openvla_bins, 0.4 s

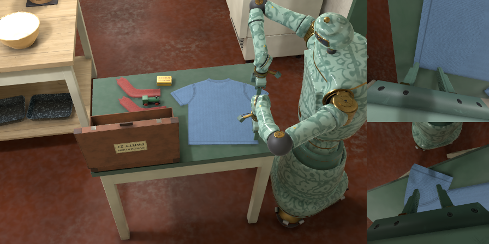R 383 -160 2084, 2 63 77, 0 77 -63, 43. L 340 54 1908, 2 64 77, 1 -77 64, 44. Base. Camera 1542, -2 -64 -77

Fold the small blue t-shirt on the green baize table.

128 130 130 128 128 128 100 128 130 131 128 128 128 102 128 128 128
